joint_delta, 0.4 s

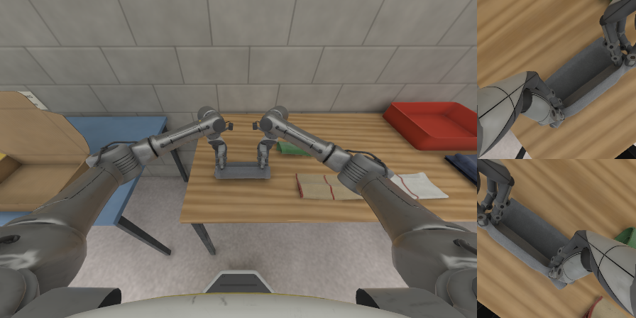R joints 53 31 -49 87 73 -98 53, 597 -107 66, -74 7 -67, 67 13 -73, 0, tips 17 40 135, 26 55 136, 8 56 135, -11 51 129. L joints 58 31 -57 85 78 -92 56, 597 74 63, -74 -7 -67, -67 13 73, 2, tips 16 -37 136, 25 -53 135, 6 -56 135, -11 -47 129. Torso joints 748. Base. Head 0 49. Camera 135 0 644, 66 0 -75, 0 -100 0

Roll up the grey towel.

R533467494393541471451500t505539482i494479489m498490495r500499500 L529460498387548465438498t506459481i495520490m500511494r500500501 B500500500
